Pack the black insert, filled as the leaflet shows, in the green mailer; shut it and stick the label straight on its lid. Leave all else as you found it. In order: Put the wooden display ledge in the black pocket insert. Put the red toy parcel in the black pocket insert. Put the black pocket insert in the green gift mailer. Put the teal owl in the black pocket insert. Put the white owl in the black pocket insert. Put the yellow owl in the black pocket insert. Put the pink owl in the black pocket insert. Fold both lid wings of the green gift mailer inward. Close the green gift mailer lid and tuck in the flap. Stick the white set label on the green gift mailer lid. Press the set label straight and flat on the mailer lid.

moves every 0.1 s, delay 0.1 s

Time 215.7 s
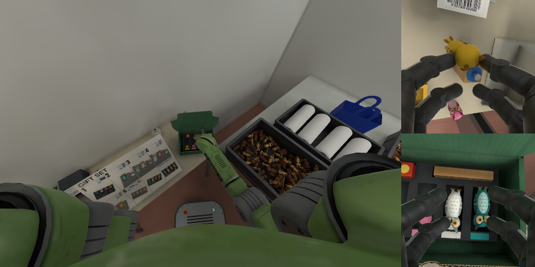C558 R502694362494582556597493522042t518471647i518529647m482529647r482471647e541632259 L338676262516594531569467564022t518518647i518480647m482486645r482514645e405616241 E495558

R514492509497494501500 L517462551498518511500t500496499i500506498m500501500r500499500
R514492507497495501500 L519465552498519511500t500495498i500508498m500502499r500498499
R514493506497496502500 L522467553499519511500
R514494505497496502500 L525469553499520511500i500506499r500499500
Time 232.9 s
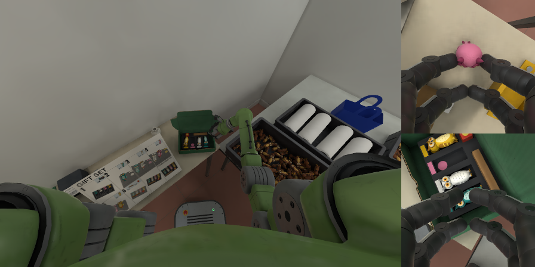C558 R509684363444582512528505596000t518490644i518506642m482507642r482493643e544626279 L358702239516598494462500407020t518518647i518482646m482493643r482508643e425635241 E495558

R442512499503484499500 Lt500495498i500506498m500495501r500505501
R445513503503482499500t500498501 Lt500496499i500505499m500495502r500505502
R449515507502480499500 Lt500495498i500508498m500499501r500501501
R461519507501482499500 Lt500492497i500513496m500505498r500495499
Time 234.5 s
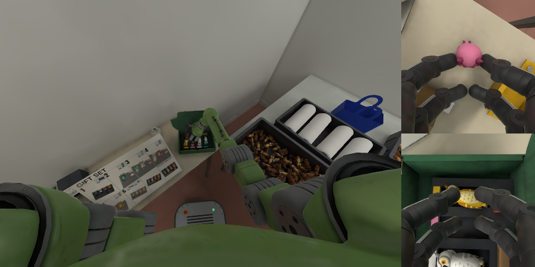C558 R477698364446584494488500599014t518485646i518514647m482515646r482485646e532623297 L358702239516598493462500407021t518518646i518482646m482491644r482510644e425635240 E495558

Lt500490496i500514495m500505498r500495498
R501501499 Lm500504498r500496498
R500508499 Lt500491497m500504499
R500516497 Lt500491497r500498499
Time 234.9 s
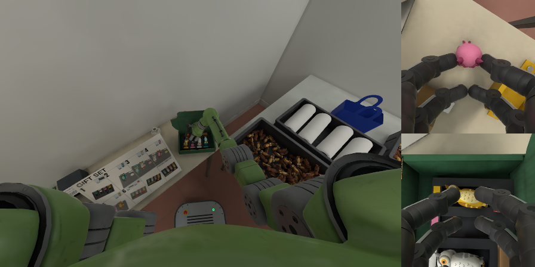C558 R477699364446584494488500599014t518485646i518514647m482515646r482485646e532624297 L358702239516598493462500407020t518518646i518482646m482493643r482508643e425635241 E495558

R497516497
R496512497
R494506498 Lt500492497i500512496m500500499r500499500
R494502498 Lm500499500r500500501
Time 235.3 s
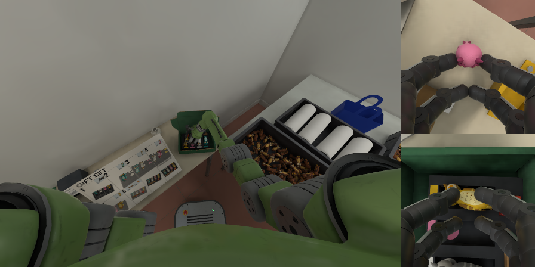C558 R475705363446584493488500599014t518485646i518514647m482515646r482485646e530624298 L358702239516598493462500407020t518518646i518482646m482494643r482508643e425635240 E495558

R494500498 Li500511496r500501500
R495500499
R497500499
R500499499m500501501 Li500513496m500502500r500498500
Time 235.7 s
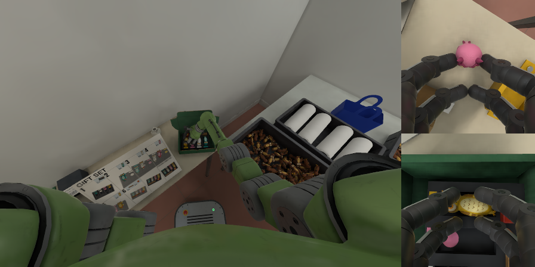C558 R472705363446584494488500599014t518485646i518515647m482514646r482485646e529624299 L358702239516598494462500407020t518518646i518482646m482493643r482508643e425635241 E495558

R505493499 Lt500490497i500516495m500504499r500496499
R510485500m500501501 Lt500489496i500516494m500504498r500495498
R512476500 Lt500490497i500515495m500503499r500497499
R512474499m500500499 Lt500491497i500512496m500500499r500500499
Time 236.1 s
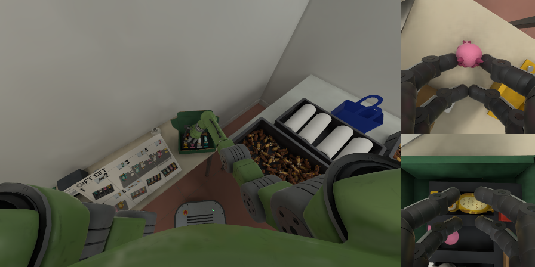C558 R475701363446584494488500599014t518485646i518515647m482515647r482485646e532624296 L358702239516598493462500407020t518518646i518482646m482494643r482507643e425635240 E495558

R508481500 Lt500492498i500511497m500498501r500501501
Lt500493498i500509497m500497501r500503501
hold
Lt500494498i500508498m500497501r500503501
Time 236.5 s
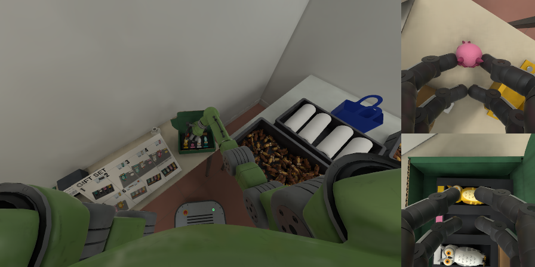C558 R477695363446584494488500599014t518485646i518515647m482515646r482485646e532623296 L358702239516598494462500407021t518518647i518482646m482492643r482509644e425635241 E495558

R501497499t500497500i500504500m500503500r500497500 L501498499t500495498i500506498m500497501r500503501
R501488498t500491500i500509500m500509500r500491500 L501487499i500507498
R501479498t500488500i500513500m500512500r500487500 L501474499501501500500t500494498i500509497m500499500r500501500
R502479499500501501500 L500461501504505501500t500493497i500511496m500503499r500497499
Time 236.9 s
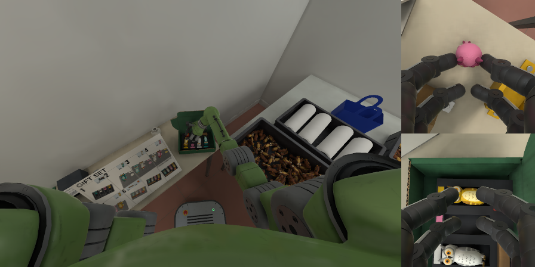C558 R477692363446584494488500599024t518479647i518520647m482520646r482481646e533622294 L358699239516599493462500407021t518518647i518481647m482489644r482512644e425633240 E495558

R503486498499503501500 L498454504507510502500t500491497i500514495m500506498r500494498
R506492498499505501500 L493448513510515502500t500490497i500515495m500507498r500493498
R508495498500506501500 L488446522512518502500m500505498r500495498
R512497497499507501500 L484448532512518502500i500513495m500501499r500499499
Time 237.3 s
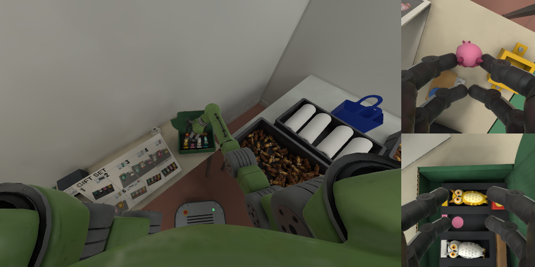C558 R479687363445583496493500600039t518472646i518528647m482527646r482472647e534623291 L356679243512599502448508415020t518518647i518482646m482494643r482507643e424626241 E495558

R515497497499507501500 L483453539512517503500t500493497i500510497m500498500r500502500
R518496498499507501500e508507488 L483458545512516503500t500494498i500507498m500496502r500504502
R520496497499507500500 L484462549511516503500t500496498i500506498m500494502r500506502
R523496497499508500500 L486466553510515503500t500495498m500496501r500504501
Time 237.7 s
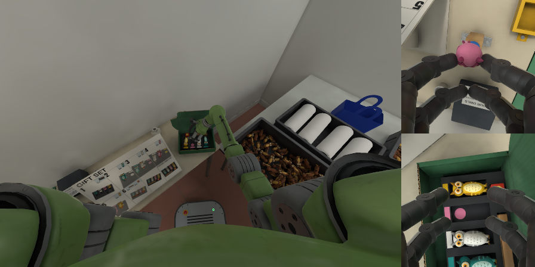C558 R485686362444583501504501600040t518472646i518528647m482527646r482472647e538625286 L348661260510598515429518432021t518519647i518482647m482491644r482510644e416616244 E495558

R525496498499508501500 L490469555510513503500m500497501r500503501
R527496498498507501500 L495472557510512503500t500493498i500510497m500502499r500498499
R528496499498507501500 L500475559509512503500t500489496i500515494m500508497r500492497
R530495500498508501500 L506478560509511503500t500486495i500520493m500513495r500487495
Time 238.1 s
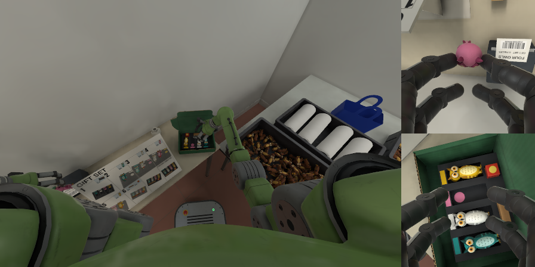C558 R495684362444583505515504599040t518472646i518528647m482527646r482472647e542626282 L344649284510596526416522450021t518518646i518482647m482489644r482512644e409610251 E495558

R531495500498508501500 L512481559509511503500t500487495i500519493m500509496r500491496
R531495501498508501500 L520483557508510504500i500517494m500504498r500496498
R531496502498508501500 L527486555508509503500t500491497i500513496m500501500r500499500
R530495503498508501500e505500500 L534489553508508503500t500493498i500510497m500497502r500503502e517495513
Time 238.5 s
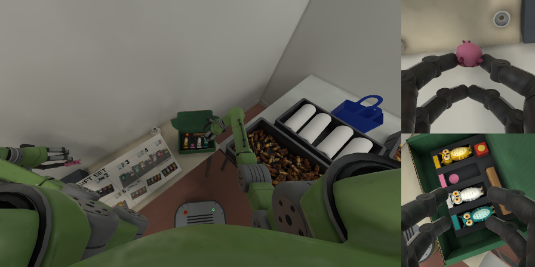C558 R507682363443582510526506596040t518472646i518528647m482528646r482472647e546625279 L350641309510593534409522466020t518518646i518482647m482494642r482507642e410609258 E495558

R529495504498507500500e507500500 L540491549507507503500t500494498i500508498m500496502r500504502e521499510
R527495505499507500500e507498502 L546493544506507503500t500495499i500506498m500495502r500505502e523506508
R525496505498507501500e507498503 L551496540506506502500t500496499i500505499m500495502r500505502e524512505
R522495506498506501500e506497505 L554497536506505501500i500504499m500495502
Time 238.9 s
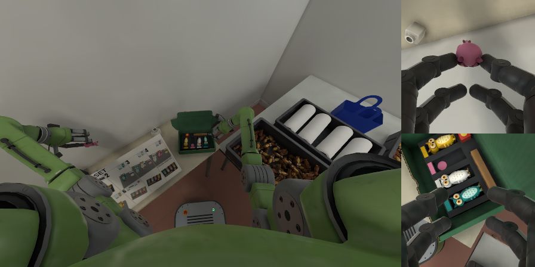C558 R519681365444582514536509593040t518472646i518528647m482528646r482472647e548625279 L366639330510591541405521478021t518519647i518482647m482490645r482511645e419610261 E495558

R520496506498506501500e506496506 L556500531505505501500t500497499r500504501
R518496507499506500500 L557501528505504501500i500504499
R516495507499505500500 L559503525505504501500i500503499m500498500
R515496507498505500500 L561505522504503501500r500502500
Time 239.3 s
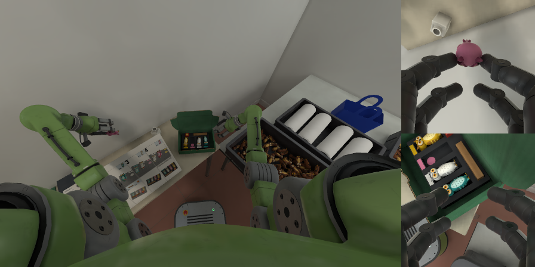C558 R526679368444581517544512589040t518472646i518528647m482528646r482472647e551623282 L389639343511588546403520485022t518519647i518481647m482486646r482515646e430615260 E495558

R513497507498505501500 L561507520504503501500
R511497508499504501500 L561509518504503501500i500505498m500501500r500499500
R509497508499504500500 L562510516504502500500t500494498i500509497m500504499r500495499
R507496508499504500500 L562511514503502500500t500493497i500511496m500507498r500493498
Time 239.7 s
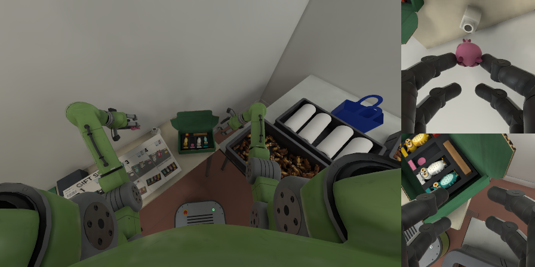C558 R531678372444581518549515586040t518472646i518528647m482528646r482472647e552622285 L414642352510586550402518490022t518519647i518481647m482485646r482516646e439620257 E495558

R505497508498504500500 L561513512503502501500
R504497508499503501500 L561516510504502501500t500494498i500508497m500502499r500498499
R504497508499503501500 L560519509504501501500t500495499i500507498m500498500r500502500
R503497508499503500500 L559523508503501501500m500497501r500503501
